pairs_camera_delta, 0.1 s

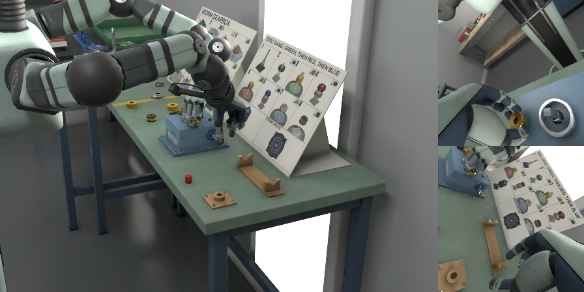R 17 -23 1307, -1 91 41, 52 -35 78, 20, tips 13 16 105, 13 62 105, 5 37 62, -9 34 55. L -66 -69 1598, 0 91 41, 55 -34 76, 19, tips 13 -23 104, 20 -55 105, 5 -54 105, -8 -36 47. Base. Camera 695, 1 -91 -42

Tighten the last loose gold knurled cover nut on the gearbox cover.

R: position x=+0 y=+0 z=+0 grip=-1 thumb thumb_x=+0 thumb_y=+0 thumb_z=+0 index index_x=+0 index_y=+0 index_z=+0 middle middle_x=+0 middle_y=+0 middle_z=+0 ring ring_x=+0 ring_y=+0 ring_z=-1 | L: position x=+1 y=+0 z=+0 rotation rx=-0.1 ry=+13.6 rz=+6.3 grip=-2 thumb thumb_x=+0 thumb_y=+1 thumb_z=+0 index index_x=+0 index_y=-1 index_z=+0 middle middle_x=+0 middle_y=+1 middle_z=+0 ring ring_x=+0 ring_y=+0 ring_z=+0
